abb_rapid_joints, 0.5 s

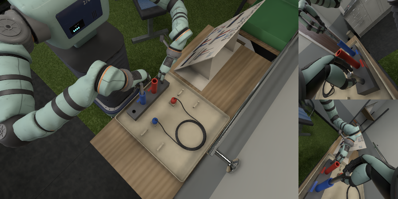R joints 76 53 -45 114 110 -80 22, 470 -44 960, 1 5 -100, 28 96 6, 9, tips 13 29 104, 20 50 106, 6 52 106. L joints 46 47 -31 113 99 -84 4, 470 102 830, 2 -6 -100, -26 96 -6, 18, tips 13 -25 104, 20 -55 105, 5 -55 105. Torso joints 176. Base. Camera 669 -209 1469, -25 26 -93, 74 67 -1
T_ROB_R: MoveAbsJ [75.9,53.4,-45.2,114.4,109.9,-79.9,22.1], vmax, fine, tool0;
T_ROB_R: g_MoveTo 9.0;
T_ROB_R: Set_thumb [12.6,29.1,104.4];
T_ROB_R: Set_index [20.1,49.7,105.5];
T_ROB_R: Set_middle [5.8,51.8,105.7];
T_ROB_L: MoveAbsJ [46.2,46.5,-31.0,112.9,98.7,-84.3,3.8], vmax, fine, tool0;
T_ROB_L: g_MoveTo 18.1;
T_ROB_L: Set_thumb [12.8,-24.6,104.1];
T_ROB_L: Set_index [19.9,-55.1,105.1];
T_ROB_L: Set_middle [5.1,-55.3,104.9];
Set_torso [175.7];
Set_base [0.0,0.0,0.0];

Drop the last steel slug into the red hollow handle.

T_ROB_R: MoveAbsJ [69.2,51.4,-47.1,114.8,102.0,-76.0,18.9], vmax, fine, tool0;
T_ROB_R: g_MoveTo 0.0;
T_ROB_R: Set_thumb [13.5,38.8,101.5];
T_ROB_R: Set_index [20.1,45.7,104.5];
T_ROB_R: Set_middle [4.8,45.8,103.7];
T_ROB_L: g_MoveTo 9.0;
T_ROB_L: Set_thumb [12.9,-25.8,104.3];
T_ROB_L: Set_index [20.0,-46.7,105.2];
T_ROB_L: Set_middle [5.1,-49.3,104.9];
Set_base [-0.1,0.0,0.0];
